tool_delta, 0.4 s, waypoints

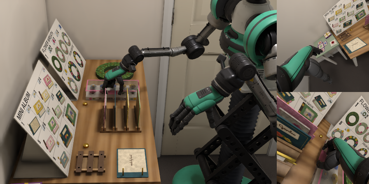R -92 866 1429, 0 100 -1, -100 0 -4, 31, tips 15 15 124, 15 79 125, 6 44 74, -10 40 66, -22 39 59. L 176 598 815, 0 100 0, 99 0 11, 96, tips 15 12 123, 21 -106 124, 4 -106 125, -13 -107 122, -28 -104 102. Base. Camera 924, 2 52 86, 100 -3 0

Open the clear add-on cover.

R500500511500500500493t500504500i500493500m500499500r500500501l500500500 L500500500 B500500500
